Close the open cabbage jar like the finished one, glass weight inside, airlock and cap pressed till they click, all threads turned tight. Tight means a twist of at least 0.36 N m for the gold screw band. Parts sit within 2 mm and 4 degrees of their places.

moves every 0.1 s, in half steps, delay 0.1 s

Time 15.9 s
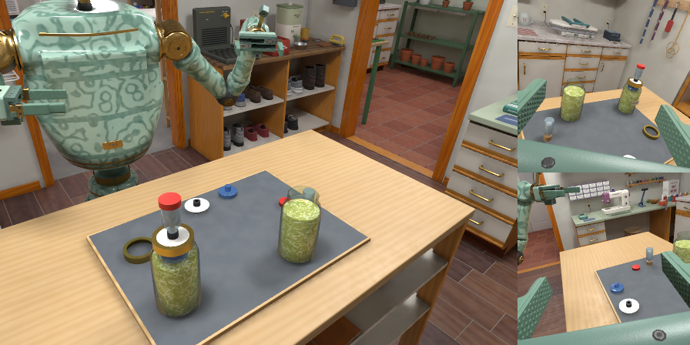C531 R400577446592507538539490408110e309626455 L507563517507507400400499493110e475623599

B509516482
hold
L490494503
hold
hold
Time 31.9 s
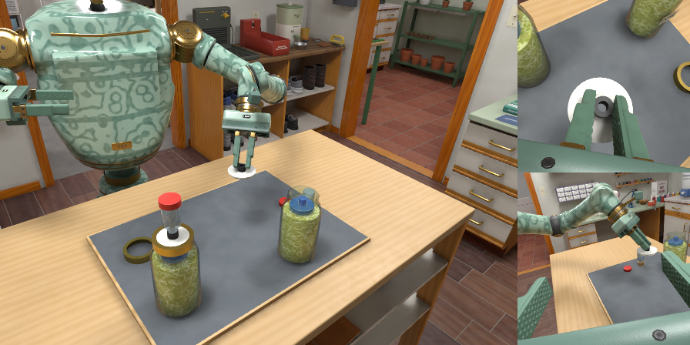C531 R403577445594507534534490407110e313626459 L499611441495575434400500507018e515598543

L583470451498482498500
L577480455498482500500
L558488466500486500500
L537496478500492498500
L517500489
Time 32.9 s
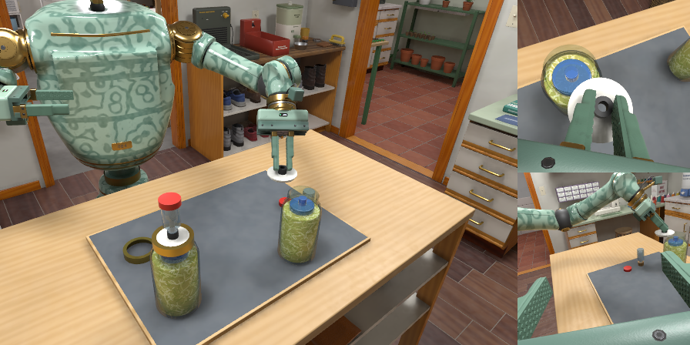C531 R403577445594507534534490407110e313626459 L520605429506575435400500492018e514591532

L528502472512500501500
L538504462516500501500
L541504460516500499500
L534506468514500499500
L521508479510500499500
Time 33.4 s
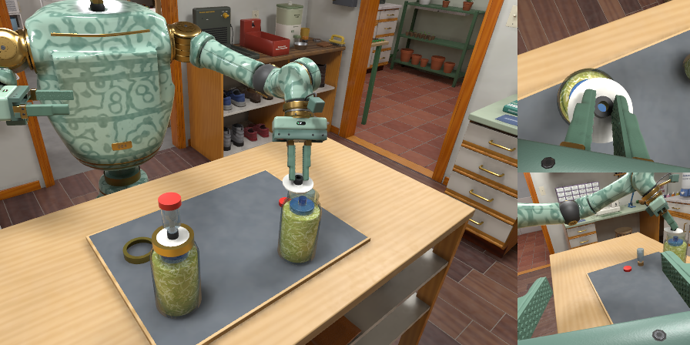C531 R403577445594507534534490407110e313626459 L530607420504584446400500492018e509581516

L511510491
L504510496502498498500
L500510498
L500506498498500500500
L500504498494500500500
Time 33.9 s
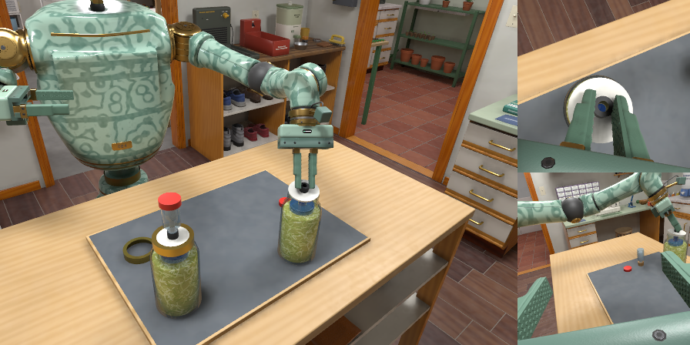C531 R403577445594507534534490407110e313626459 L532609418505585448400501491018e507580513

L500502500488500499500
L500504504484500501500e509538525
L500504504482500501500
L500504504484500499500
L500502504488500499500
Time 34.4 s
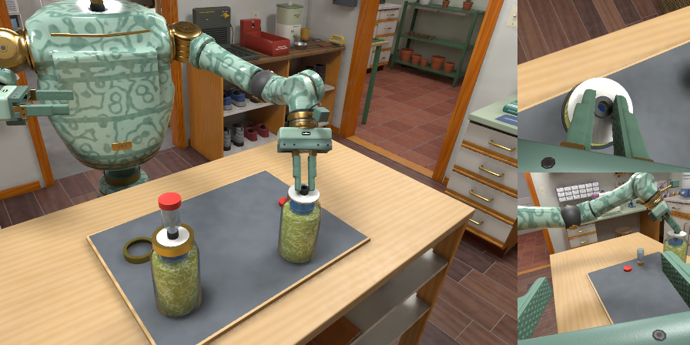C531 R403577445594507534534490407110e313626459 L532611418506578438400500491018e508588518

L500502504494500500500
L500502504498500500500
hold
hold
hold
L498500500500500500514
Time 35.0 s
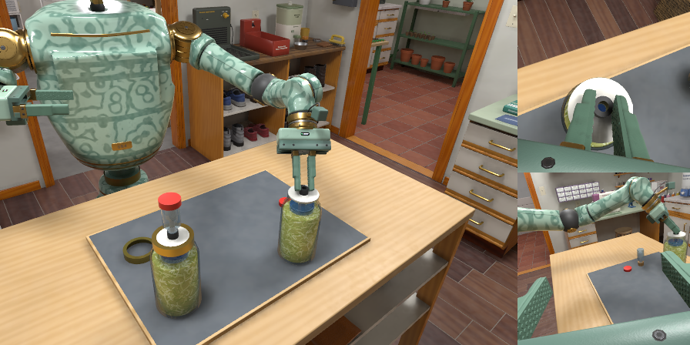C531 R402577445594507534534490407110e313626459 L532611419506575434400500491018e509591521

hold
hold
hold
R504504496498500504500 L500494504
R515514487497500512500 L499490510
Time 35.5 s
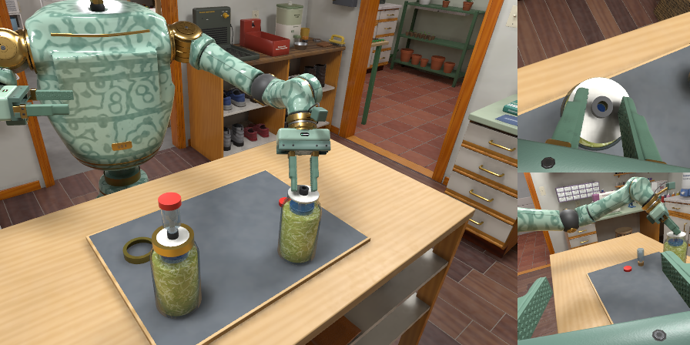C531 R403577445594508534535490407110e313626459 L532611419506575434400500491032e509591521

R532532476492500526500 L499482518498500500500
R548552465487500541500 L499472524494500500500
R561570458485500551486 L498470526486498499540
R565580454484502557500 L498478526476494499540
R563584456482502559500e558434439 L499482524470494498540
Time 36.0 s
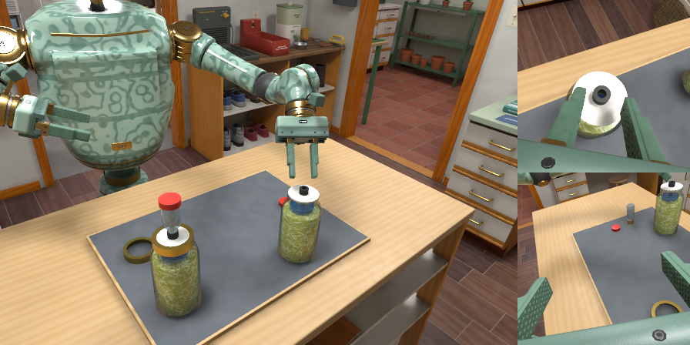C531 R417593435583547531538494408096e318610443 L531605425508567427401500489067e513594531

R559586458480502559500e569438448 L499484524468494498540
R557590459480504559500e579438457 L497486524468494498533
R554590461482504559500 L497488524466494496500
R552592463480502559500 L497490524466494496500
R548594465480502559500 L496494526468494496500
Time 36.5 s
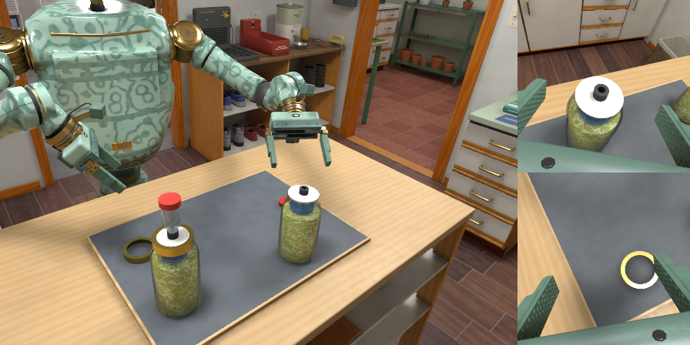C531 R432618424546587518539499408096e341594432 L530601431515542410401500484110e511606546

R540594466480504557500 L497496522474494496500
R534592470481502555500 L497498514482496497500
R526576476481502545500 L498498506490498499500
R517552485486502531500 L498500502496500500500
R508528495491502517500
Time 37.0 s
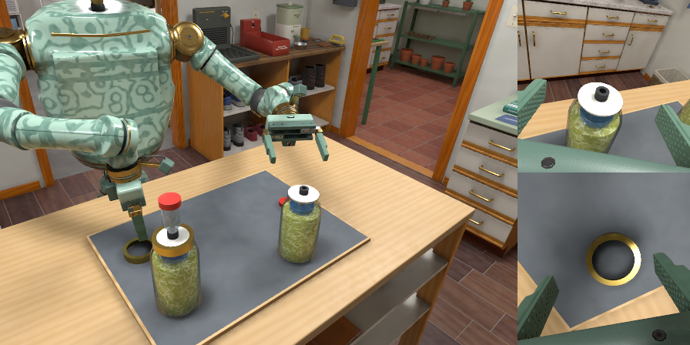C531 R440638417506600503537501407096e365585436 L529601434518528406402500481110e508613552

R502510498496500508500 L498498502
R500502500
hold
hold
R498504500 L500510496
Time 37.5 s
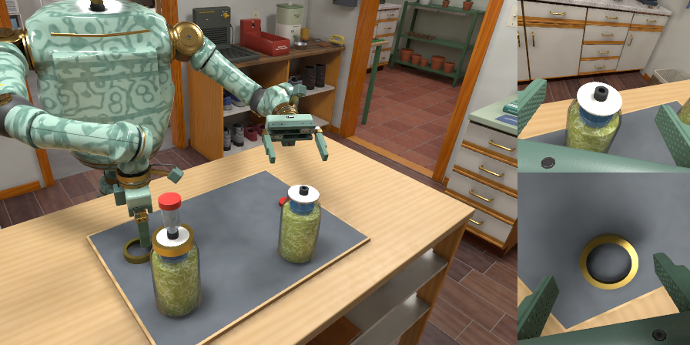C531 R441641416500600500537500407096e372584439 L529601434518528406402500481110e508613552

R494510498 L500524492
R490518495 L501546484
R490526493 L501564478
R492528494 L502572474
R494526496 L504574470
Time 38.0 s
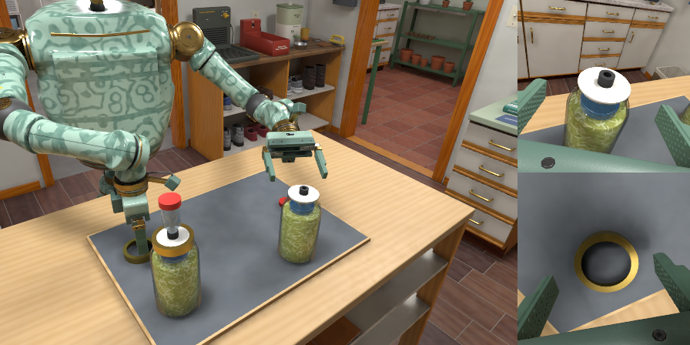C531 R439646415500600500537500407096e371586439 L530612430518528406402500481110e505617550

R496524498 L504570468
R498522500 L502562466498500500491
R498518502 L504548468
R498516502 L504532470500500500489
R498516500 L504520472
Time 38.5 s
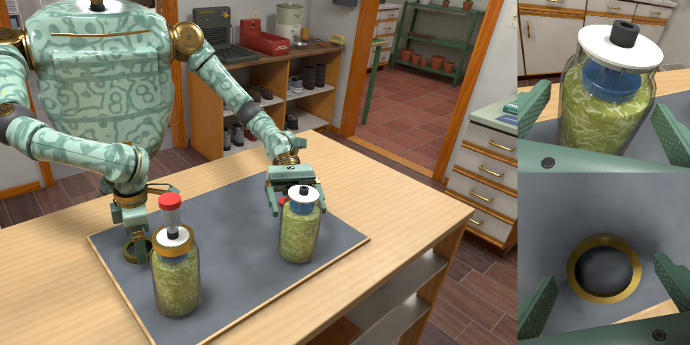C531 R438652414500600500537500407096e371590440 L531629421518527406402500481097e500621542

R500514500 L504510474500498500497
R500510502 L503506480
R500506500 L501502488500500500500
hold
L500498500
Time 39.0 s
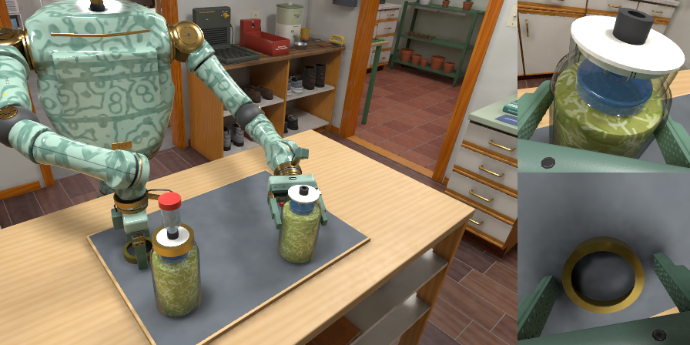C531 R439655414500600500537500407096e371592440 L532632415518527406402500481094e498620536

hold
R498498502500500500467 L500498502500500500497
hold
hold
hold
L500500500500500500488
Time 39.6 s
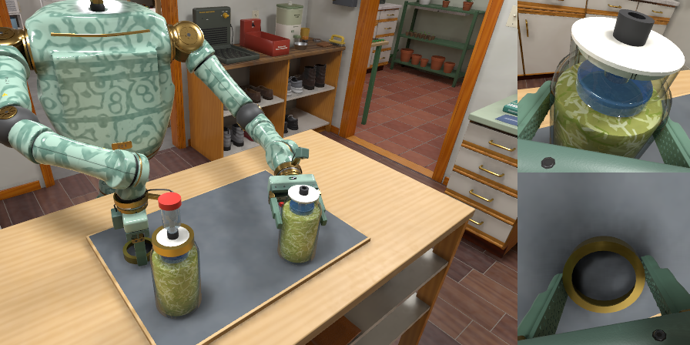C531 R438655414500600500537500407073e371592440 L532632416518528406402500481091e498620536

hold
hold
hold
hold
hold
R500494500 L500498500
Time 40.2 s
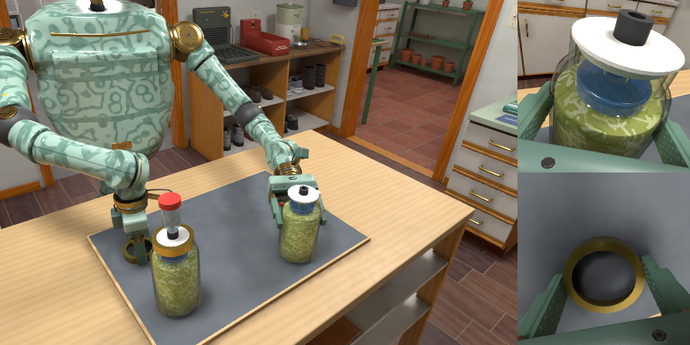C531 R438655414500600500537500407073e371592440 L532632416518528406402500481089e498620536

R500488500 L500494500
R500476502500498500500 L498490502
R500464502500494500500 L492484504500502500500
R500454504500490500500 L476480507500506500500
R500448506500486500500 L457476511498510500500
